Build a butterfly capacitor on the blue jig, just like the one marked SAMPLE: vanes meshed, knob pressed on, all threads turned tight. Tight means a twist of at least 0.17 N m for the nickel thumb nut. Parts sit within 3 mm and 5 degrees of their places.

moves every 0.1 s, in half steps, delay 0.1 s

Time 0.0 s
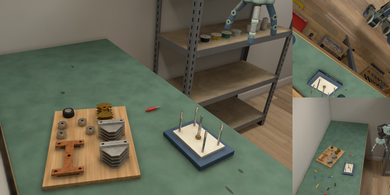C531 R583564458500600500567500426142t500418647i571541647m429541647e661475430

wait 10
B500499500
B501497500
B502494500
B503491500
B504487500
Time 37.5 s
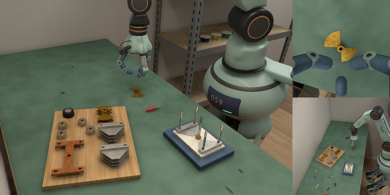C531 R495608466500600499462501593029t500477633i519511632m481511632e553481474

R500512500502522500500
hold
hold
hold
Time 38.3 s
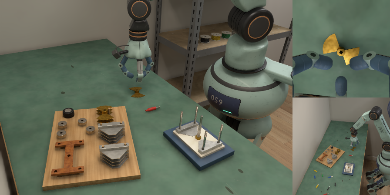C531 R495613465500600500481500598029t500477633i519511632m481511632e550482473

R500550500
R500548500
R500538500
R500522498
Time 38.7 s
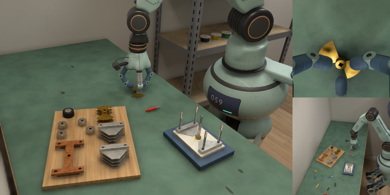C531 R495624466500600500481501598029t500477633i519511632m481511632e543487471

R500510500
hold
R500500500
hold
Rt500506499i496498500m504498500
hold
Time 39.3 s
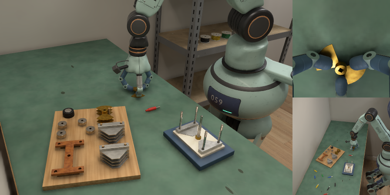C531 R495626465500600499481501598028t500478633i519511632m481511632e541489471

Rt500505500i496498500m504498500
Rt500504500i496498500m504497500
Ri496498500m504497500
Rt500504500i496498500m504497500
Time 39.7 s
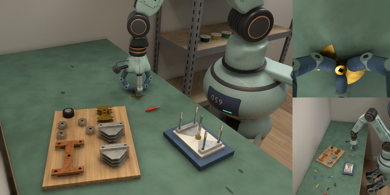C531 R495626465500600499481501598018t500484632i515509632m485509632e541489471

Rt500499500i498499500m504498500
Rt500501499i497498498m503499498
Rt500505496i492495494m508496494
R500502500t500510493i487493489m512493489
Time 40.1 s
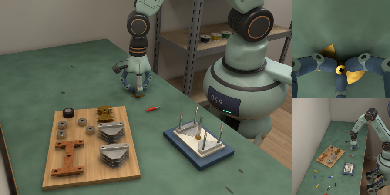C531 R495626465500600499481501598014t500485633i513507633m488507633e541489471

R500498500i487493490m513493490
R500482500
R500460500
R500436500m512493491
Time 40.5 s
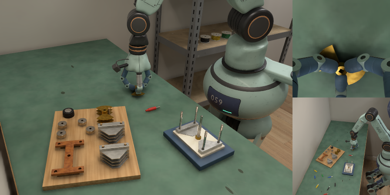C531 R495623465500600499481501598012t500486631i512507631m488507632e542488471

R502420498
R508412488
R516416475500498500500
R532428445500494500500
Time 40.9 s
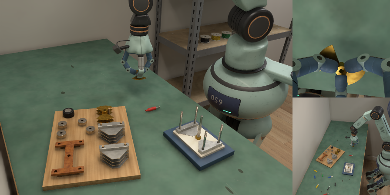C531 R496605464499600499481501598012t500486631i512507631m488507632e554480473

R550450419502490498500
R565474400502488498500
R569494391500484498500
R570500387500480498500
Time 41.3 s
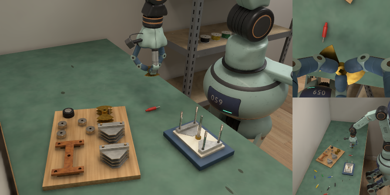C531 R507596445499600501473499596012t500486631i512507631m488506632e566476473

R574500384500478498500
R572502385498478498500
R574502384498480498500
R572502387498482498500
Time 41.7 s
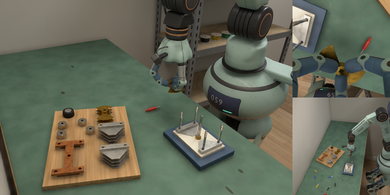C531 R523596420499600501458499591012t500486631i512507631m488506632e569476468

R569502389498484498500
R560504405498488498500
R546508428498492498500
R526514456
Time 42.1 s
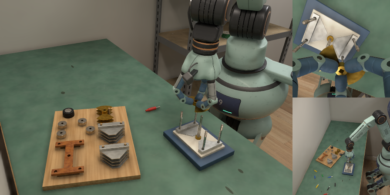C531 R536596398499600501449499586012t500486631i512507631m488506632e569479459

R512520479
hold
R502506500500500498500
hold
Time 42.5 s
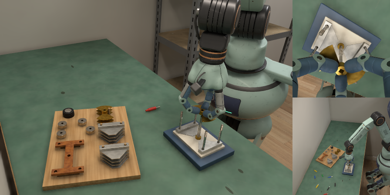C531 R539599394500600500448500585012t500486631i512507631m488507632e568481454

R500500500
hold
R500504500500498502500
R502508500
R502510500500498502500
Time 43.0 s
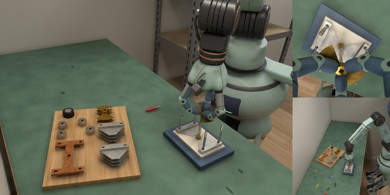C531 R539600394499600501447499585012t500486631i512507631m488507632e568481454

R500510500
R500510500
R500512500
R500512500
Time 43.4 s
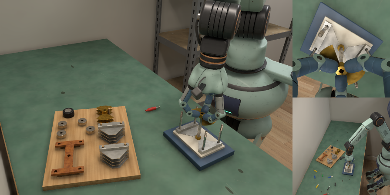C531 R539602394499600501447499585012t500486631i512507631m488506632e568482453

R500512500
R500510500
R500510500
R500510500
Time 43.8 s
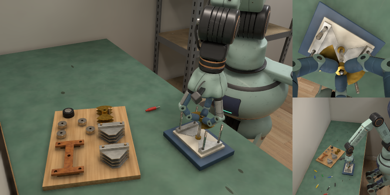C531 R539605394499600501447499585012t500486631i512507631m488507632e567483451

R500512500
R500512500
R500510500
R500510502
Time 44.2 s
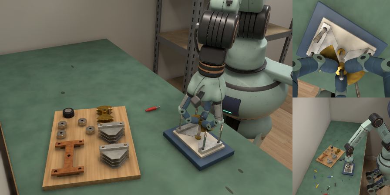C531 R539607394499600501447499585012t500486631i512507631m488507632e566484450

R500512502
R500512500
R500510500
R500510500
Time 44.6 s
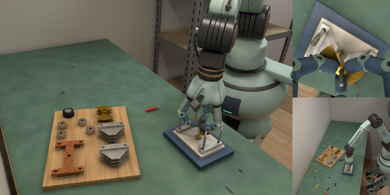C531 R539610394499600501447499585012t500486631i512507631m488506632e566484449

R500512500
R500512500
R500510500
R500510500
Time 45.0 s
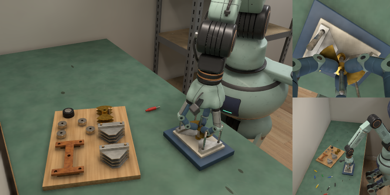C531 R539612394499600501447499585012t500486631i512507631m488506632e565485447

R500510500
R500512500
R500512500
R500510500
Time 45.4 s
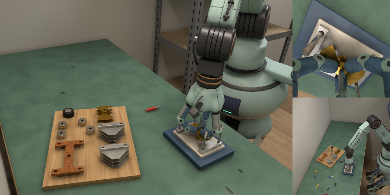C531 R539615394499600501447499585012t500486631i512507631m488506632e564486446

R500510500
R500510500
R500512500
R500512500
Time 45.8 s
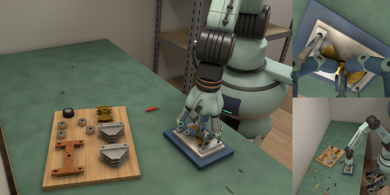C531 R539617394499600501447499585012t500486631i512507631m488506632e564488445

R500508500
R500504500
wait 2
R500502500t500505497i493495495m507495495
R500500500t500501500i499499500m501499500
Rt500498500i502501500m498501500
R500496500t500496500i503502500m497502500
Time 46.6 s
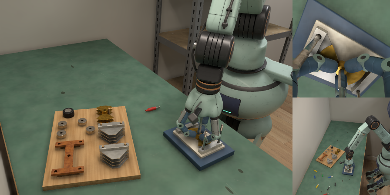C531 R539618394499600501447499585013t500486632i513507632m487507632e563488444

R500482500t500491501i507504500m492505500
R500464500t500490500i508505500m492505500
R500440500t500494501i506503501m494504501
R500426500
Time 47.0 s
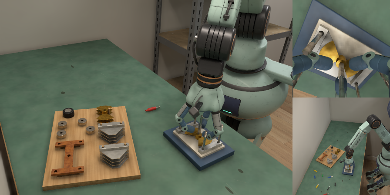C531 R539613394499600501447499585030t500476632i520511632m480511632e564486446

R498426500500498500500
R494436501502490500500
R482458501502468500500
R469482500500444500500
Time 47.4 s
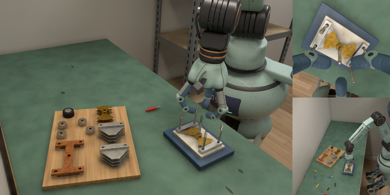C531 R538597394498600500441499581033t500476633i521512633m479512633e569481454

R451498499500420500500
R435500500502402502500
R421500503500396502500
R413500502500394502500
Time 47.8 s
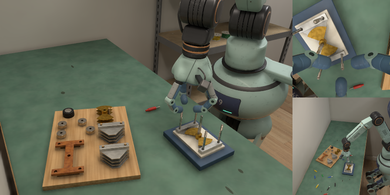C531 R526596394498600500405498530033t500476633i521512633m479512633e566482454

R411500502500396502500
R411502502500396502500
R407502501499394504500
R409504501499394504500
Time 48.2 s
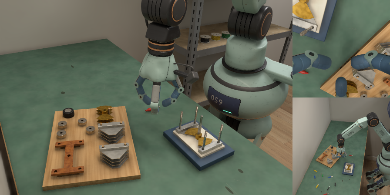C531 R506596395498600498412498453033t500476633i521512633m479512633e558486451

R413514502498396502500
R415530502498394502500
R427546502498398502500
R441554499498404502500
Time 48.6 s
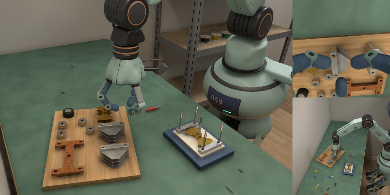C531 R487601396500600496471496404033t500476633i521512633m479512633e547494448

R461544499498428502500
R478530500498454502500
R490514500498478502500
hold
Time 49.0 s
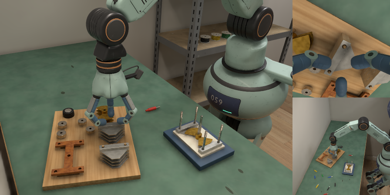C531 R480609396501600495517495402033t500476633i521512633m479512633e539502445

hold
hold
R500512502502500500500
R500522502
R500522502
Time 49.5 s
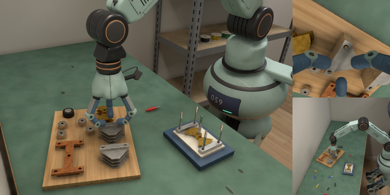C531 R480611396501600496519496402033t500476633i521512633m479512633e538503445

R500518500
R500510500
R500506500
hold
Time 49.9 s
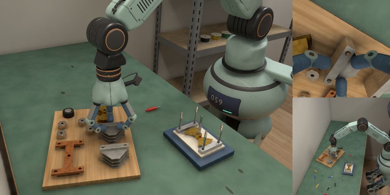C531 R480615396501600496519496402033t500476633i521512633m479512633e537505444

hold
hold
Rt500506500i495498500m504498500
hold
R500502500t500506500m504497500
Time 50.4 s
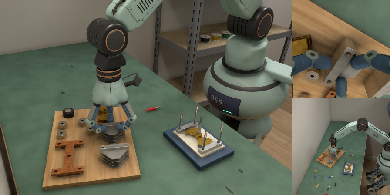C531 R480615396501600496519496402029t500478633i519511633m480511633e537505444

Rt500504500i495497500m504497500
Rt500498500m504497500
Ri496497500m504498500
Ri501500500m505497500
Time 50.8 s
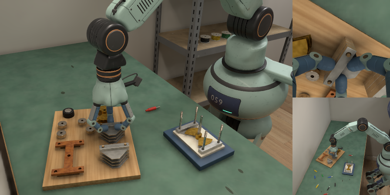C531 R480615397501600496519496402020t500481633i515509633m485509633e537505444

Rm505497500
Rm504497500
Rm504497500
Rm505497500
hold
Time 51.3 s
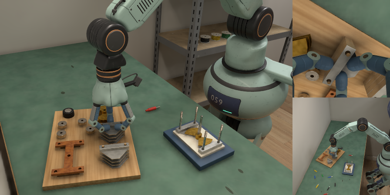C531 R480615396501600496519496402018t500479633i516509633m489507633e537505444

Rm505497500
Rm505496500
Rt500502499i498499499m501498499
Rt500505498i496498498m503496497
Rt500506497i494497496m504496495
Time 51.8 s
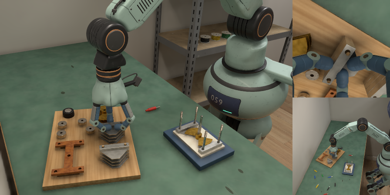C531 R479615396501600496519496402016t500479633i515509633m493506633e537505444

hold
R502490502t500505498i496498498m505495496
R502472500t500505498
R511446502500498500500
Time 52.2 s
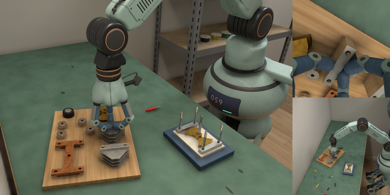C531 R480614396501600496519496402011t500481633i510507630m495507632e537505444

R527424503500494500500
R556426508500490500500
R590446514500486500500
R615468515500480500500
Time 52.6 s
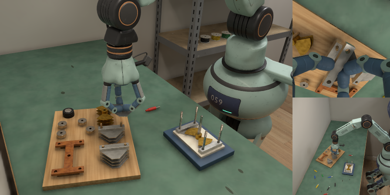C531 R489599398501600496524496403010t500481633i510507630m496506632e545496448

R629488516502472500500
R632498518502470498500
R630500518500474498500
R613504517500478498500
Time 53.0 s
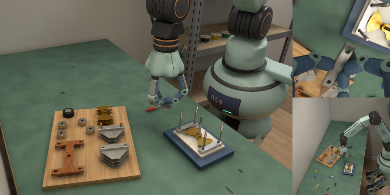C531 R517596401501600496543496410010t500481633i510507630m496506632e560483456

R586512512502484498500
R552518506502490498500
R523524502
R506520501
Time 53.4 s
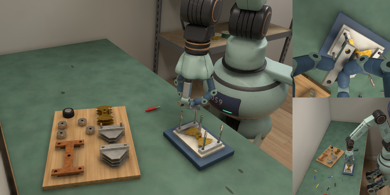C531 R533599403502600497552496415010t500481633i510507630m496506632e568479460

R502510500
hold
hold
hold
R498500498505498485500
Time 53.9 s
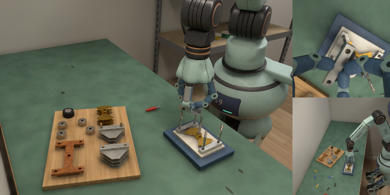C531 R533601403502600497552496415010t500481633i510507630m496506632e567480459

R497498496509498470500
R497498496506498477500
hold
hold
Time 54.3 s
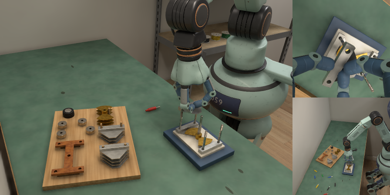C531 R533601402517599501552492415010t500481633i510507630m496506632e563482455

R500500500
hold
hold
R498500500
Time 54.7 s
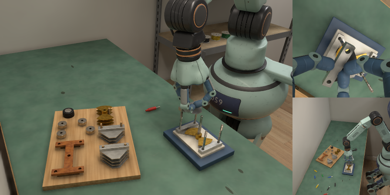C531 R533601402517599501552492415010t500481633i510507630m496506632e563483455

hold
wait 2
R500502500500500502500
R500504500
R500506500502500502500
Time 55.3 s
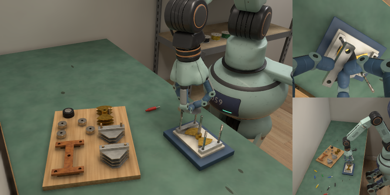C531 R533601402516599501552492415010t500481633i510507630m496506632e563483455

R500510500
R500512500
R500512502
R500512502
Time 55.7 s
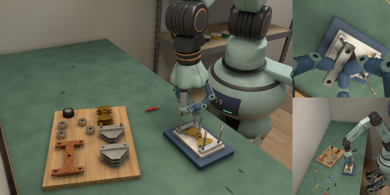C531 R533603402516599502552493415010t500481633i510507630m496506632e562483454

R500510500
R500510500
R500512500
R500512500
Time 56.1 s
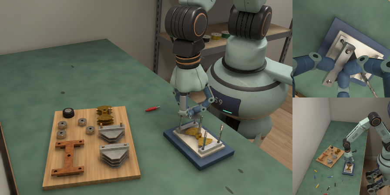C531 R533606403516599502552493415010t500481633i510507630m496506632e561484453

R500510500i500498499m502494497
R500510500
R500512500
R500512500
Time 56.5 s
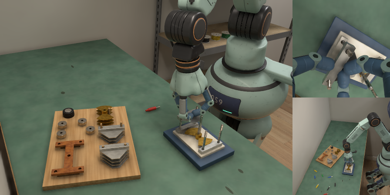C531 R533608402516599502552493415010t500481633i510507630m496506632e560485451

R500510500
R500510500
R500512500
R500512500
